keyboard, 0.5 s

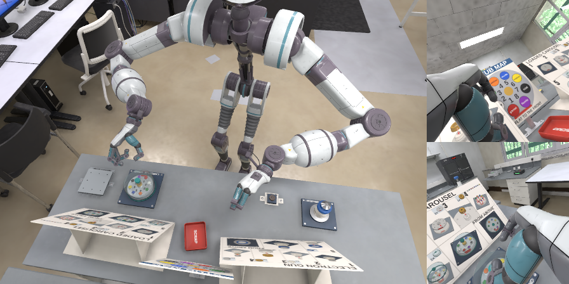R -376 939 573, 28 67 -69, -94 3 -35, 26, tips 24 26 133, 25 90 135, 8 54 92. L 64 930 364, -44 64 -63, 37 77 52, 14, tips 24 -34 133, 26 -83 136, 9 -54 93. Camera 1104, -2 81 59, 100 2 0

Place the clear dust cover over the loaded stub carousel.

R> a5 r23 w14
